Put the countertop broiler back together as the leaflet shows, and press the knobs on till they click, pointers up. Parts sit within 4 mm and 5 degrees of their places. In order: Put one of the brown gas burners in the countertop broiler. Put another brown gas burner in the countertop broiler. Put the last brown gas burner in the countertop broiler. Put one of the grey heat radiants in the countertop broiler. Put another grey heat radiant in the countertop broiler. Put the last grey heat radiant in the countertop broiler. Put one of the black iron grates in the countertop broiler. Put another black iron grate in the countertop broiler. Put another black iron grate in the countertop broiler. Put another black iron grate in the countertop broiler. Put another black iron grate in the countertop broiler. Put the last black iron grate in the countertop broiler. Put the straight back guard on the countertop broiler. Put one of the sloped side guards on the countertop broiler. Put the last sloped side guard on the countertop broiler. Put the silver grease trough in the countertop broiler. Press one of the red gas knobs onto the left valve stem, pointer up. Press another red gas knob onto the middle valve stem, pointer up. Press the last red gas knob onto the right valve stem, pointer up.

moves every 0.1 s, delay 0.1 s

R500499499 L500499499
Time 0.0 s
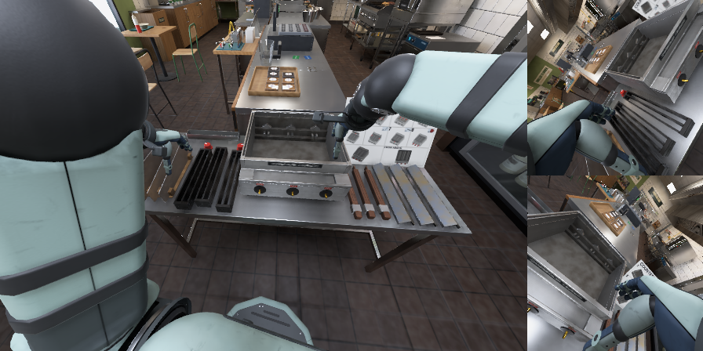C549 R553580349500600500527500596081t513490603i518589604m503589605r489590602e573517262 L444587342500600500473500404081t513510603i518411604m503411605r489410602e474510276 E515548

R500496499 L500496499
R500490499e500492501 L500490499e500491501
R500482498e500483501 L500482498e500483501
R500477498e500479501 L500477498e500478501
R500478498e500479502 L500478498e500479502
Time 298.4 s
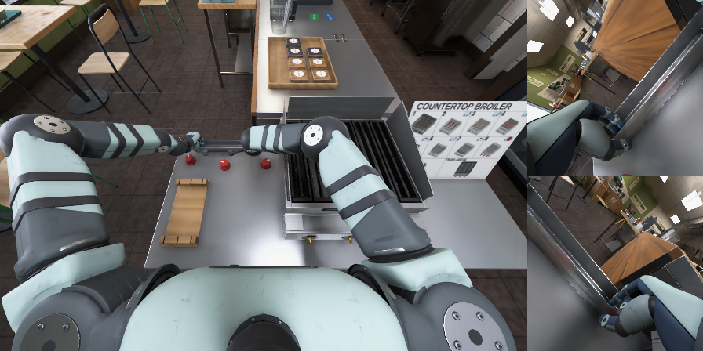C560 R492658374501599512502488599009t513524605i513554605m505537563r492534556e534569309 L436656374500599513498513401018t512476605i519446606m505446605r492466555e411560300 E500560

Rt500502500i500499500 Lt500497500i500502500m500502500
Rt500506500i500495500 Lt500494500i500506500m500505500
Lt500494500m500505500
Rt500505500i500495500 Lt500494500i500506500m500505500
Rt500505500i501495500 Lt500494500i500506500m500505500
Rt500505500i501495500 Lt500494500i500506500m500505500
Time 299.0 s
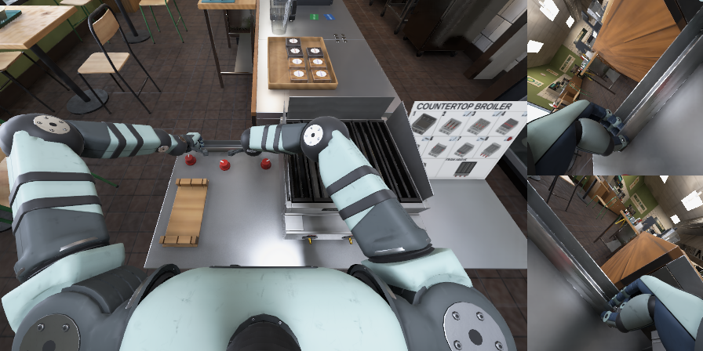C560 R492658374501599512502488599000t513530605i513549606m505537563r492534556e534569309 L436656374500599513498513401005t512469605i520453606m505452606r492466555e411560300 E500560

Rt500505500i501494500 Lt500500499i500505499m500505499
Rt500504499i500496499 Lt501491497i499506498m500503498
Rt502518492i503483492m500500498r500500498 Lt503476488i497512494m499509494r500500498
Rt504531482i506471481m500500497 Lt505463479i495517491m499514491
Rt506536476i508467475r500500497 Lt506462476i494519489m499516490r500500497
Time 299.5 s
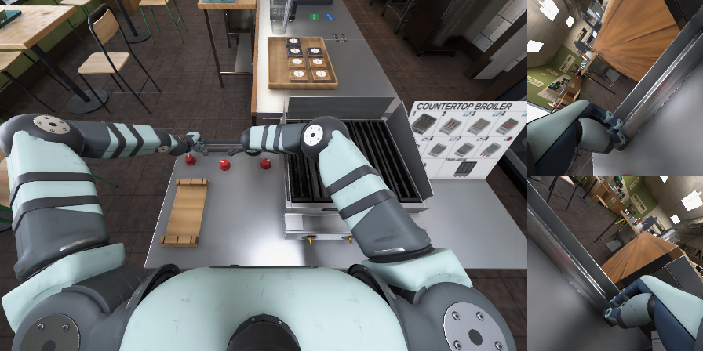C560 R492658374501599512502488599000t513534604i514544605m505537562r492534555e534569309 L436656374500599513498513401000t512466604i520456606m504456604r492466554e411560300 E500560

Rt505534477m500500497 Lt506464477i494520489
Rt505534478i508466475r500500498 Lr500500498
Rm500500497r500500498 Lr500500498
Rr500500498 Lr500500498
R501498499 L501498499
R501491499m500500498r500500498 L501491499r500499498
R500483498e505493501 L501482499
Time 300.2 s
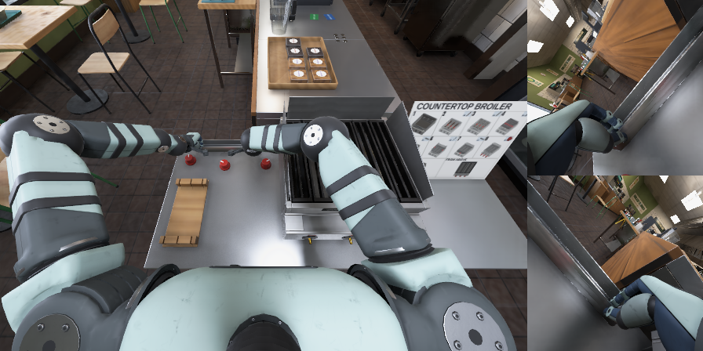C560 R492658374501599512502488599000t513536604i514544605m505537557r492534551e534569309 L436656374500599513498513401000t512465604i520456606m505455605r492466550e411560300 E500560

R499475496e506486500 L500475496
R498472491499500501500t506534478m500500498r500501498 L499471490499500500500r500499498
R494470480 L495469480
R490469469498499500500 L491468470498500500500
R488467462497499500500 L489467463497501500500e476479468
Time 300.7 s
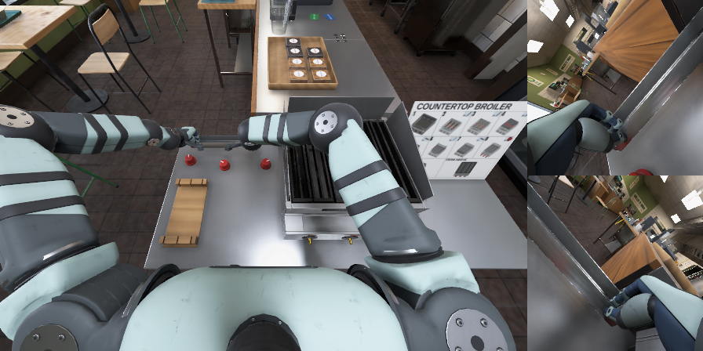C560 R491647370500599511502489599000t513536604i514544605m505537554r492535548e536560308 L434645370499599512498512401000t512465604i520456606m505455605r492464547e406551294 E500560

R487467461497500500500m500501499r500501499 L489467461497501499500
R487468461497500500500 L490467461497500499500
R488468462497500500500 L490468462497500500500
R488468463497500501500 L491468463497500500500
R488471465497500500500 L492470466
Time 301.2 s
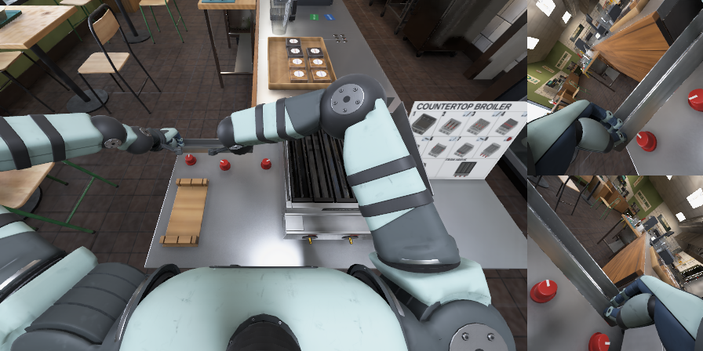C560 R484630351500600507501493600000t512536604i514544605m505538553r492536547e536545304 L427628351500600507498507400000t512465604i520456606m505455605r492464547e394541275 E500560

R490477471 L494476472498500499500
R492483479498500500500 L496482479
R495490488 L498489488498501500500
R497495494
L502498499
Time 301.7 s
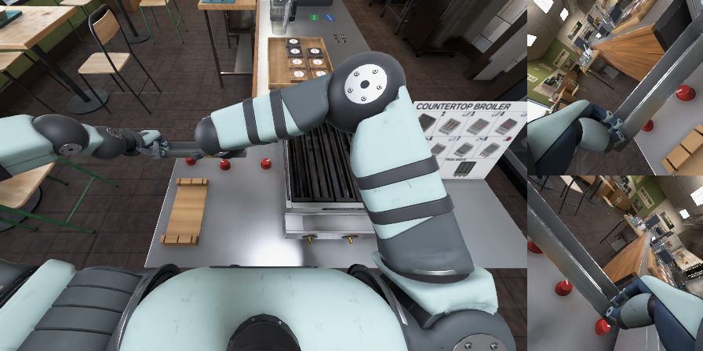C560 R480619339500600503502497600000t512536604i514544605m505538553r492536547e534537299 L423617339500600504498504400000t512465604i520456606m505455605r492464547e388539260 E500560

R499499498
hold
hold
hold
B494498500
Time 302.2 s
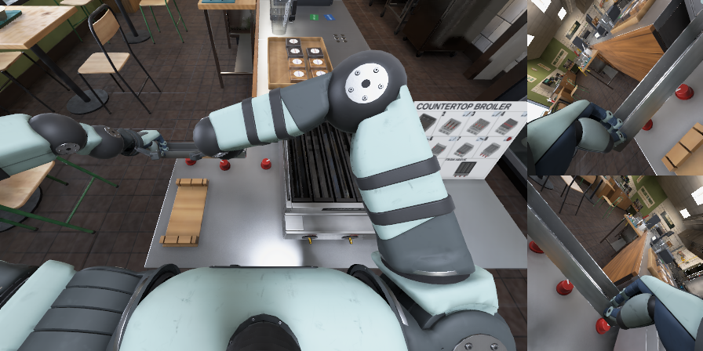C560 R480619338500600503502497600000t512536604i514544605m505538553r492536547e533537299 L423617338500600504498504400000t512465604i520456606m505455605r492464547e388539259 E500560

Li494521488r500499500 B483494500
L503497497 B471489500
L504495494501500500500 B460485500
B451482499
B444480499
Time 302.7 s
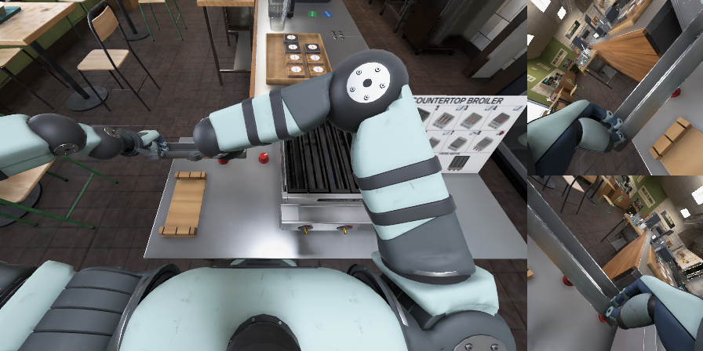C561 R480619337501600503502497600000t512536604i514544605m505538553r492536547e534537297 L423617337500600504498504400000t512465604i520456606m505455605r492463547e388538257 E500560

B440478499
B439478500
B439478500
B441479500
B447481499
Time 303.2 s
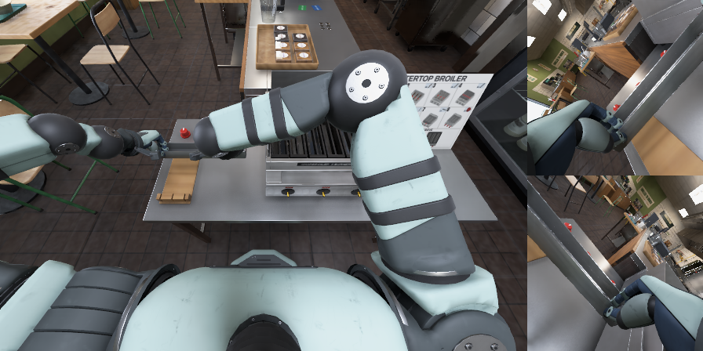C560 R480619338500600503502497600000t512536604i514544605m505538553r492536547e533537299 L423617338500600504498504400000t512465604i520456606m505455605r492463547e388539259 E500560

B454483499
B464487500
B475491500
B487495500
hold
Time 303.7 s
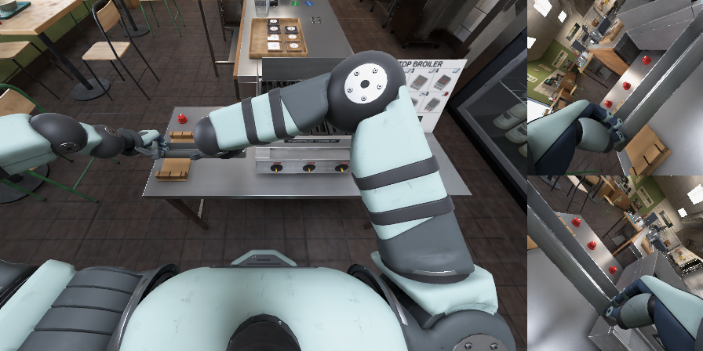C560 R480619339500600503502497600000t512536604i514544605m505538553r492536547e533537300 L422616339500600504498504400000t512465604i520456606m505455605r492463547e387539261 E500560

hold
hold
hold
hold
hold
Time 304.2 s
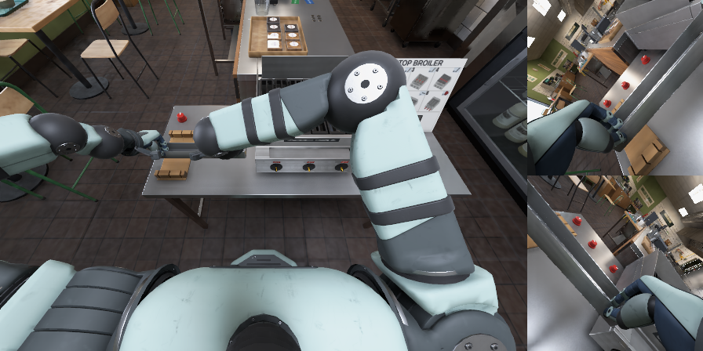C560 R480619338501600503502497600000t512536604i514544605m505538553r492536547e534537298 L423617338500600504498504400000t512465604i520456606m505455605r492463547e388538259 E500560

Lt508465477i494522487
hold
hold
hold
R510499499 L513499500
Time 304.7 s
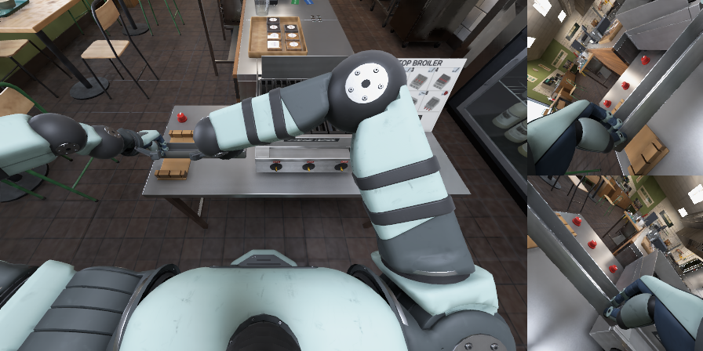C560 R480619338500600503502497600000t512536604i514544605m505538553r492536547e533537299 L423617338500600504498504400000t512465604i520456606m505455605r492463547e388538259 E500560

R522499499 L525499500
R535499500 L538499501
R544499501500500500500 L547499502501500499500
R550499501500500499500 L553500502
R551499500t508533478i509465474r500501500e544497502 L555500501
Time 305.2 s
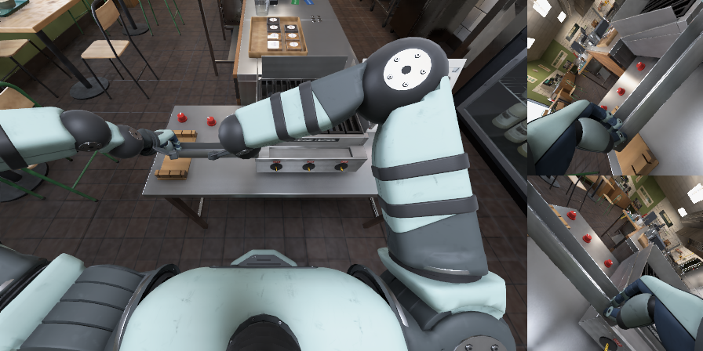C560 R493619339501600503502497600000t512536604i514544605m505538553r492536547e545534301 L436617339500600504498504400000t512465604i519456606m505455605r492463547e396532269 E500560

R552499500500500499500e548498500 L556500501500500498500
R552499500e548499496 L556500501
R552499500501500499500e549500493 L556501501
R553499500e550503490 L557501501501501499500
R553499500500500499500e552505486 L558500501501501498500
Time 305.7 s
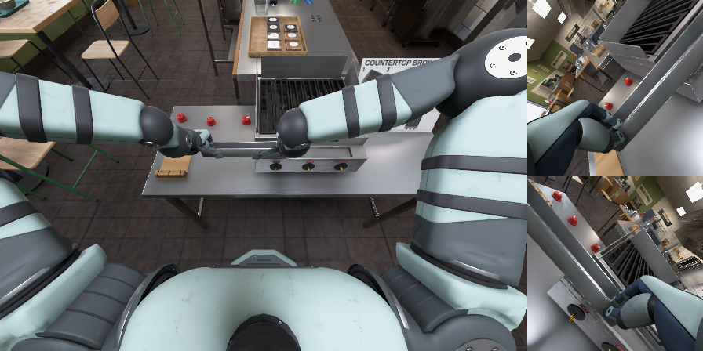C560 R520619340503600504502496600000t513536603i514544605m505538553r492537547e569532299 L463618339501600504499504400000t512465604i519456605m505455605r492463547e420523285 E500560

R553499501e552508482 L557500501
R550499501500501499500e550511480 L555500501
R549499501 L554500502
R548499502 L553501503500500498500
R547500503t507533479 L552501503
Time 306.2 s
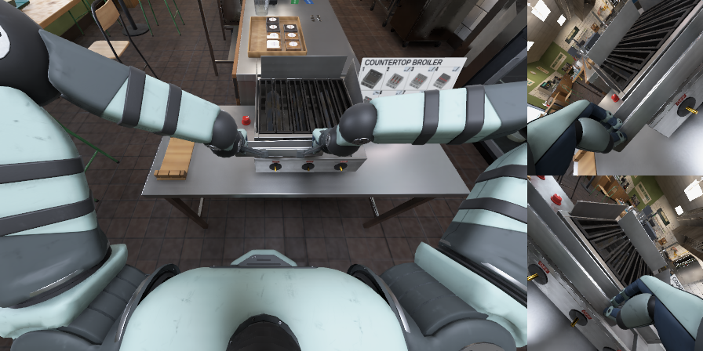C560 R548618341505600504503496600000t513536603i514544605m505538553r492537547e596536289 L490619340502600504498504400000t512465604i519456605m505455605r492463547e446522292 E500560

R545500504501500499500 L551501503
R542500505 L547500504
R533500505 L539500504
R524500503 L530500503
R513499502 L518499502
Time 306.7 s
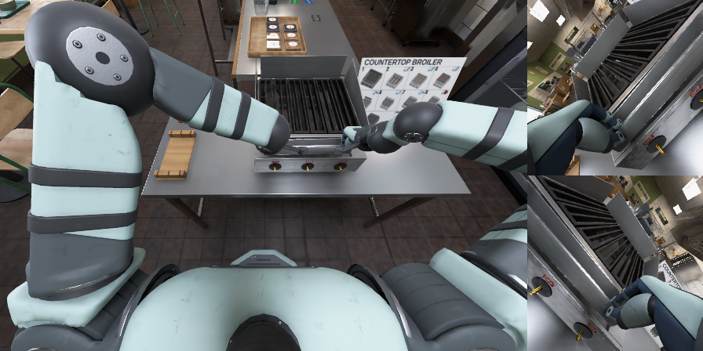C560 R571619343506600504503496600000t512536603i514544605m505538553r492537547e613545274 L513620342503600504499504400000t512465604i519456605m505455605r492463547e466526294 E500560

R504498500 L509499500
R499499499
L503499499
L503499499500501499500
hold
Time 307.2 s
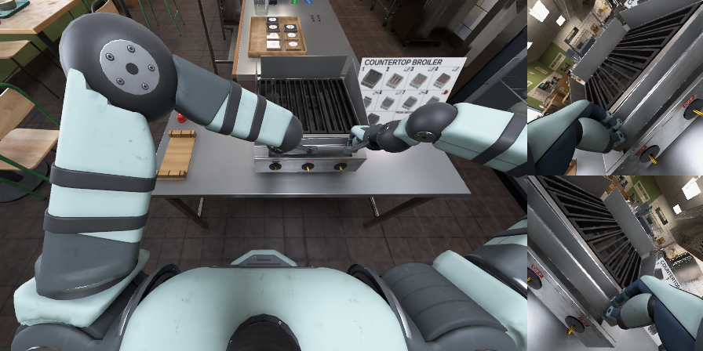C560 R576619344506600504503496600000t512536603i514544605m505538553r492537547e616547271 L517620343503600504498504400000t512465604i519456605m505455605r492463547e469528294 E500560

hold
R497500501503499499500 L502502500504500498500
R496502502506499499500 L502504501507500497500
R496505502505499499500 L502507501506500498500e505509506
R497507502 L502508502
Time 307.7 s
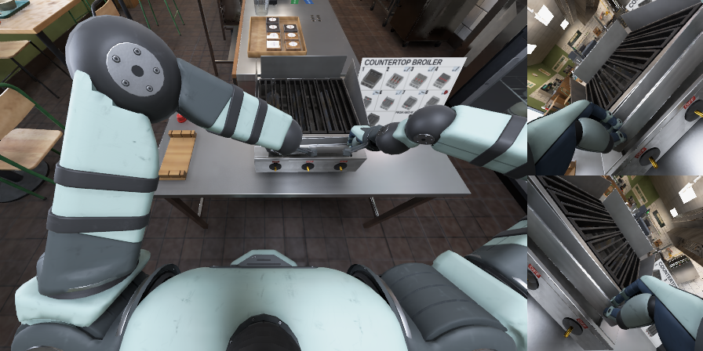C560 R576619344507599508503492600000t512536603i514544605m505538553r492537547e617548271 L518621343505600508498508400000t512465604i519456605m505455605r492463547e470528294 E500560

R497508501501500500500 L502509501
R497508500 L502508500
R497505499
hold
L502499499
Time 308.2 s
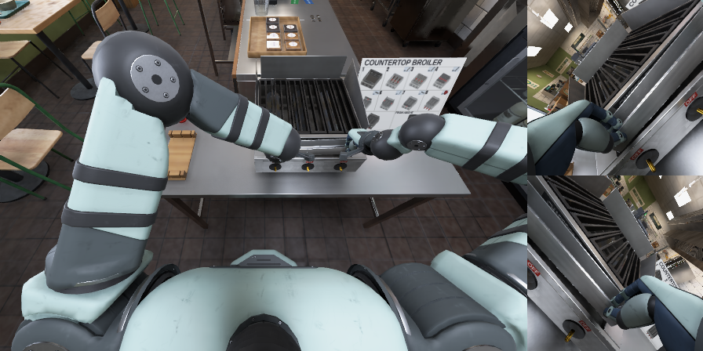C560 R575623345508599510503489599000t512536603i514544605m505538553r492537547e617550272 L517626344505599511499511401000t512465604i519456605m505455605r492463547e471532296 E500560

R497499498
R496499499
R493500502e497502506 L499499502
R491500504 L496500505
R492502502501500500500 L497502504
R494504499502500500500 L499504501502500499500
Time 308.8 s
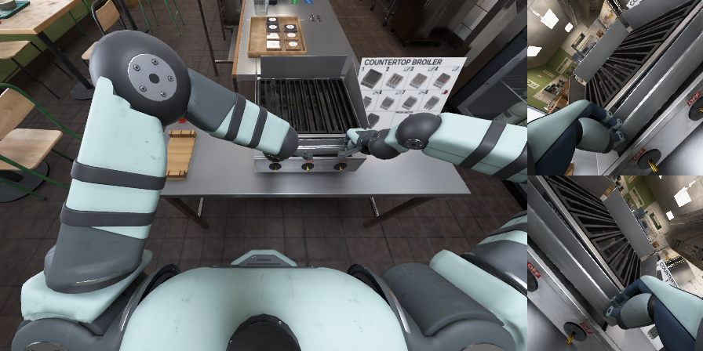C560 R574623347508599511503489599000t512536603i514544605m505538553r492537547e615550275 L516626345505599510499510401000t512465604i519456605m505456605r492463547e470532297 E500560

R496506497504499501500 L501505499505500500500
R497508497506499502500 L501507498507500500500e509511505
R497510497508499502500 L502507498509500501500e509515507
R497511497509499503500 L503507498509500502500e511518507
R497510496509499503500 L503506497509500502500e513517504
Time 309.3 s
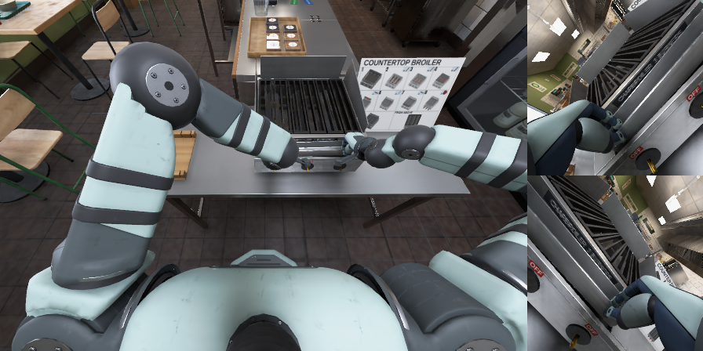C560 R574628346507598520502479598000t512536603i514544605m505538553r492537547e620557271 L516629345504598521498521402000t512465604i519456605m505456605r492463547e474537299 E500560

R498509497508500503500 L503505497508500502500e513515503
R498506497 L502505498
Lt507466478
Rt508531480i509464472
hold
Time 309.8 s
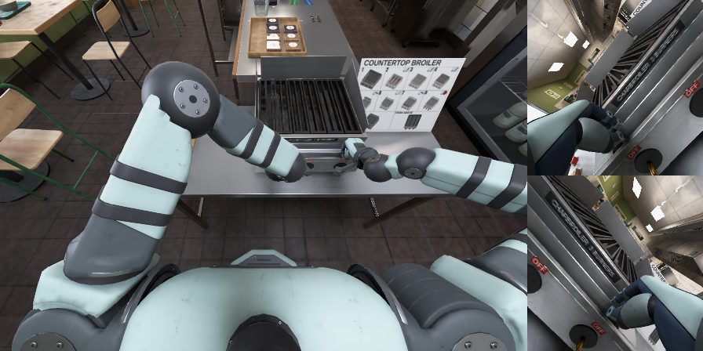C560 R574631346504596529503471595000t512537603i514545605m505538553r492537547e623562268 L517630345501596529498529404000t512464604i519456605m505455605r492463547e477540300 E500560

Rt507524487i507470482 Lt505473485i496518491m499512493
R497502499t502509497i502489496 Lt502490497i499506498m500504498
R497501499t500499500i500501500 L501503499t500501500i500499500m499500500e499507504
Lm499500500e498507504
Rt501499500 Lt501501500m500500499
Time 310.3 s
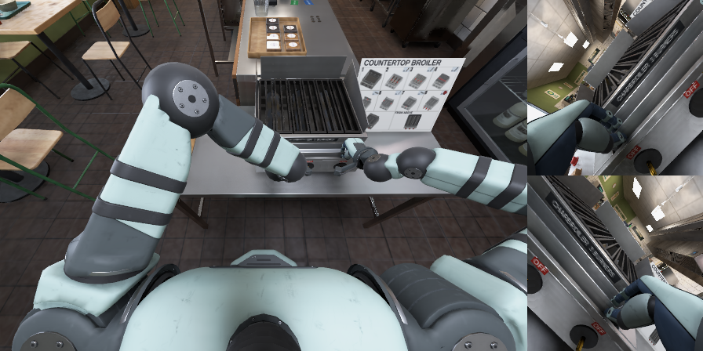C560 R574630346504596529503471596000t510536603i513548606m505538553r492537547e623561268 L517630345501596529498529404000t511465604i520453606m505453606r492463547e476541301 E500560

Rt501499500i500500499 Lt501502500i500500499m500500499
R499502499500500500500t502497500i500502499 Lt501504500i499498499m500498499
Rt502491501i499505499m500499502r500499502 Lt502509500i500494499m500494499r500501502
Rt503489501i499506499m500499503r500498505 Lt503511501i500493499m500493500r500502505
Rt503488502i499503500m500499506r500498505 Lt503512502i500496500m500496501r500502506
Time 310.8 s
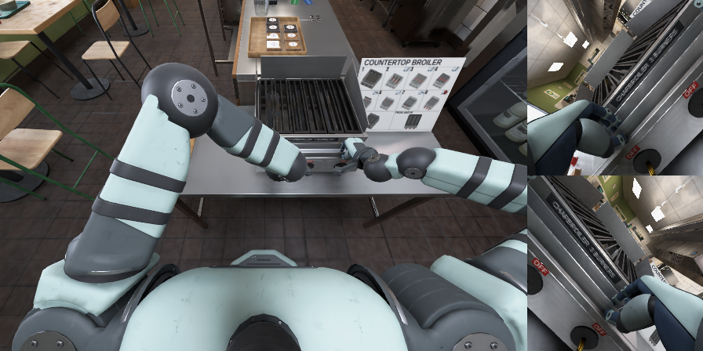C560 R574630346503595530503470595000t511532602i513552605m505537555r492535549e623561267 L517630345501596529498529404008t512468602i520448605m505448604r492465549e476541301 E500560

Rt503488503i500501501m500500503r500498505 L500502499t502512503i500499501m500500501r500501505
R500500498t503488503m500500502r500499504 L500501498t502512503r500501503
R500491498m500500502 L500493498t502512503r500500502
R500480497t502489502 L498483498500501500500t501512503
R503464492t499500500m500500502r500500501 L489474497499503501500t499503501r500500501
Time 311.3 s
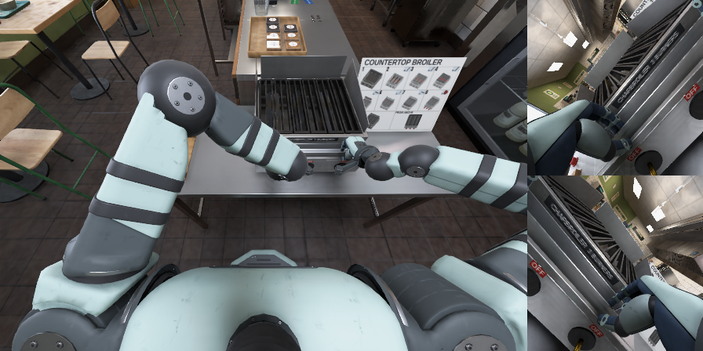C560 R574627345503596529503471596011t515521605i513553606m505537559r492534555e623560267 L517627344501596529498529404019t514479605i519447606m505447605r492466555e475540300 E500560

R507454486500499499500t498505500m500500502 L477472494498506502500t498495500
R512453479499495499500t498506499 L462481495496510503500t499493499
R517459476497490498500m500500502 L451494498494513504500e430489504
R517470479495486498500 L447503504494514503500t500497499
R514479485494483498500t500501500 L447506510494515503500
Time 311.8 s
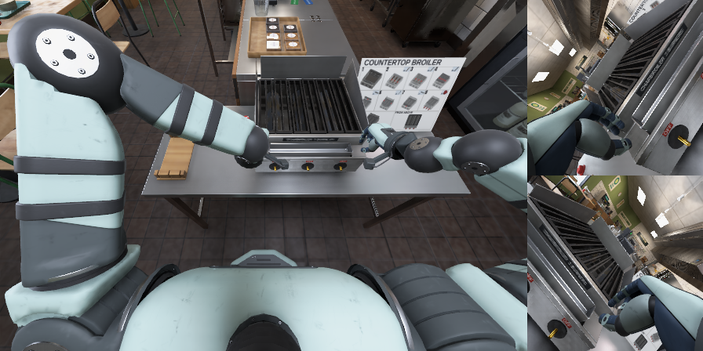C560 R580606337502596527493473596007t513525604i513553606m505537562r492534555e627562253 L500619344501597522481522404015t513475605i519447606m505447605r492466555e453529299 E500560

R512485488494481497500 L448508517493516503500
R511486488495481497500 L450510522493517503500
R511486488495481497500 L455512528494517503500
R512486488494481497500 L460513534494517503500
R512487489494481498500 L467515539494517502500
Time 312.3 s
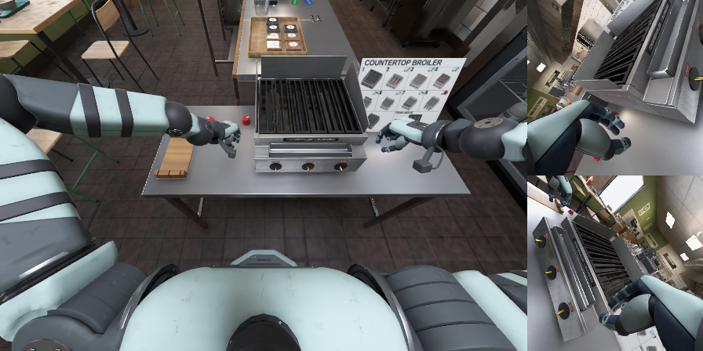C560 R588598329498599516457485589006t513526605i513553606m505537562r492534555e630570245 L474625357500600509451508414014t513474604i519447606m505447605r492466555e415539296 E500560

R511487489494481498500 L472516542494516502500
R511487489494482497500 L479517544495515502500
R511486489495482497500 L484516543495514501500
R511486489495482498500 L489513535496510500500
R510487488495482498500 L493508526498507500500
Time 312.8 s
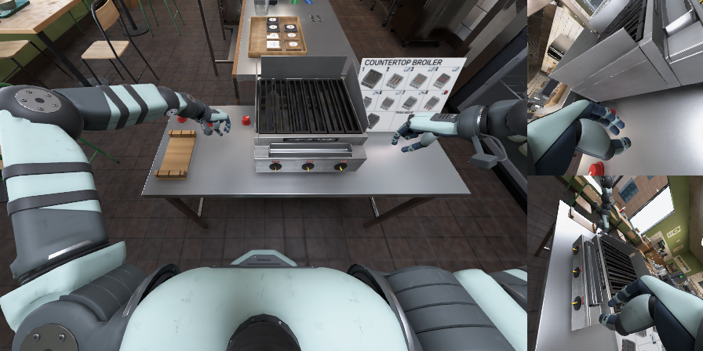C560 R594591323498600505429495570006t513526605i513553606m505537562r492534555e628563247 L464633378500600499430499429014t513474604i519447606m505447605r492466555e421552304 E500560

R508489490495485498500 L497504514499504500500
R505492492496489498500
R502496495498494498500 L499499499
hold
hold
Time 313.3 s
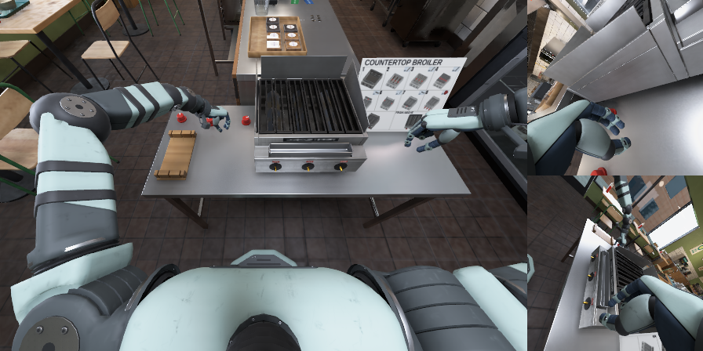C560 R596588320500600500418500557006t513526605i513553606m505537562r492534555e627557250 L464634382499600498427498431014t513474604i519447606m505447605r492466555e424555306 E500560

hold
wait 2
R497499499 L498500499
hold
L498500499
hold
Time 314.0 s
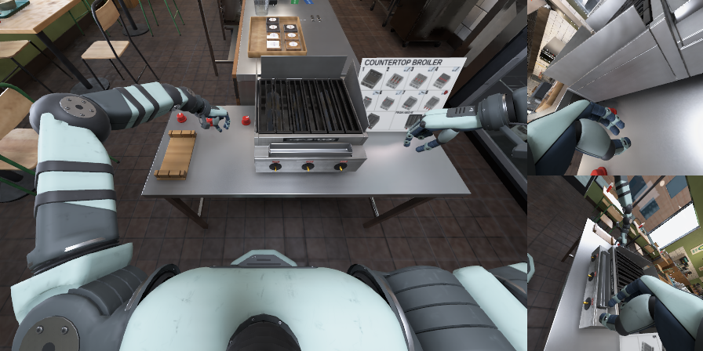C560 R596588321500600500418500558006t513526605i513553606m505537562r492534555e627556250 L463635383499600498428498431014t513474604i519447606m505447605r492466555e424555306 E500560

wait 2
B505496501
B515489504
L500500500 B527481507
B538474509
B545468510
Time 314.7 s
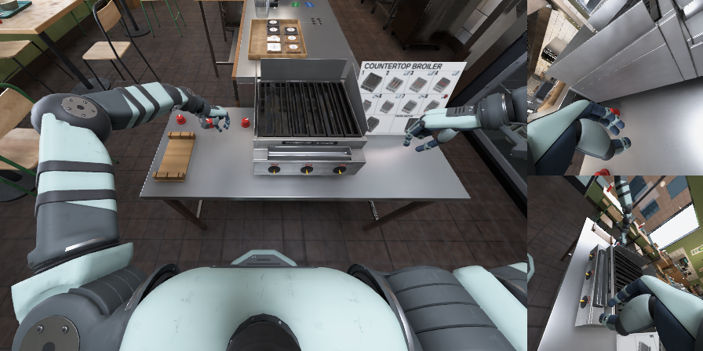C560 R596587322501600500418500558006t513526605i513553606m505537562r492534555e628556252 L464634384500600499428499431014t513474604i519447606m505447605r492466555e425556309 E500560

B550464511
B550464512
B548466512
B543470511
B535476508
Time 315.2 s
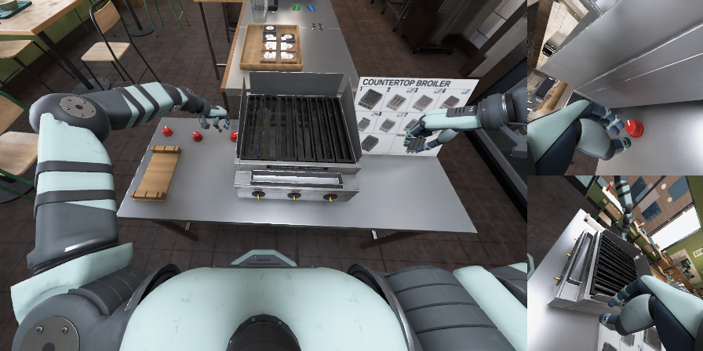C560 R596588320500600500418500558006t513526605i513553606m505537562r492534555e626556249 L463635382499600498428498431014t513474604i519447606m505447605r492466555e423555306 E500560

B525482506
B514490503
hold
hold
hold
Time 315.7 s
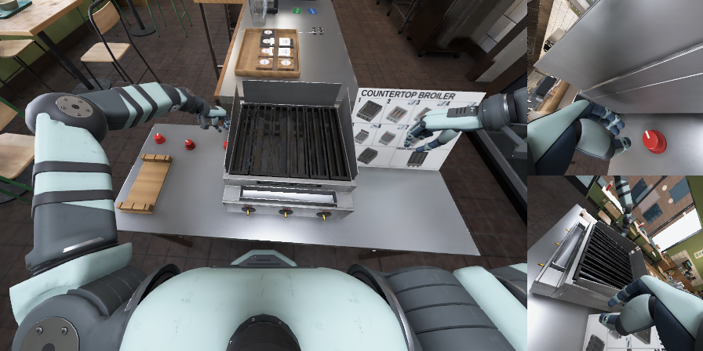C561 R595588320500600500418500558006t513526605i513553606m505537562r492534555e626557248 L463635381499600498428498431014t513474604i519447606m505447605r492466555e422554305 E500560

hold
hold
hold
hold
hold
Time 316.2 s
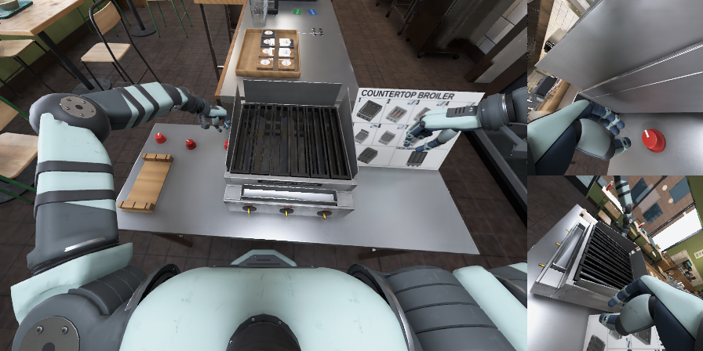C560 R596588321500600500418500558006t513526605i513553606m505537562r492534555e627556250 L463635382499600498428498431014t513474604i519447606m505447605r492466555e423555306 E500560

hold
hold
L500508499500502500500t500502500i500498500m500498500
L501515498501503500500t500506500i500495500m500494500
L501520497501504499500t500509500i500492500m500491500
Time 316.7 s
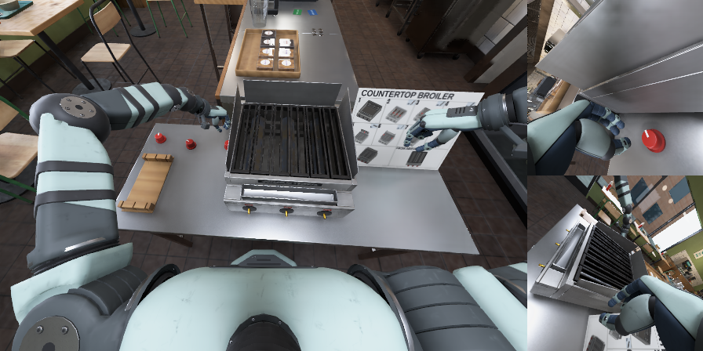C560 R596588321500600500418500558006t513526605i513553606m505537562r492534555e627556250 L463636383499600498427498432015t513474604i520447606m505447605r492466555e424556307 E500560

L501520497501504499500t500511500i500490500m500490500
L501520497501504499500t500511500i500489500m500489500
L501520497501504499500t500509500i500491500m500492500
L500519498501503500500m500495500
L500519498501502500500
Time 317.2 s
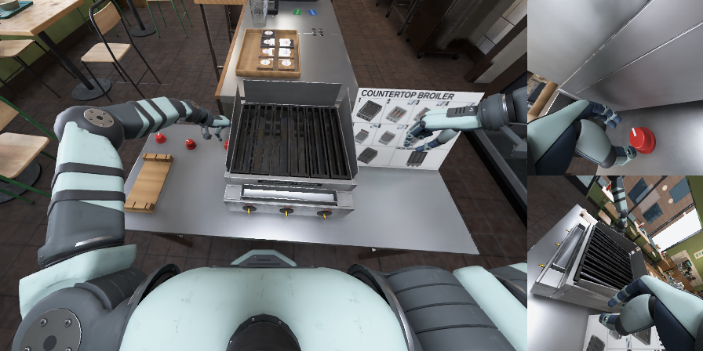C560 R596588321500600500418500558006t513526605i513553606m505537562r492534555e627556250 L464646382501600500422500437044t513489605i520432606m505432605r492466555e424563308 E500560

L500519498
L499518498
L499517499
L499515499
L500509499
